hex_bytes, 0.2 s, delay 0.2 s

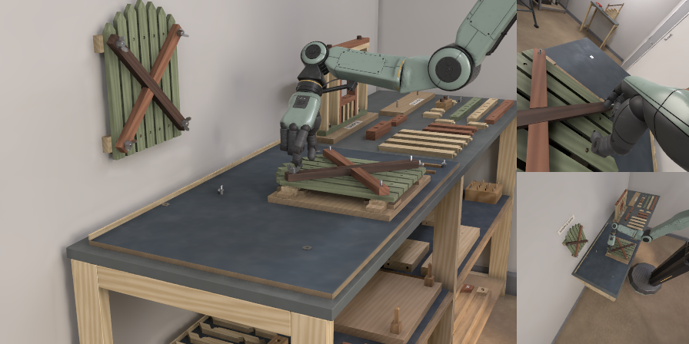R 104 488 1667, -1 100 0, -44 0 -90, 38, tips 20 16 140, 20 94 141, 8 52 89, -13 48 80. Base. Camera 580, -1 29 96, 100 2 0

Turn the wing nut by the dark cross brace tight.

72686C7FA80E7F7726A9F8008008007FE80F7FB800800800800800800800800800
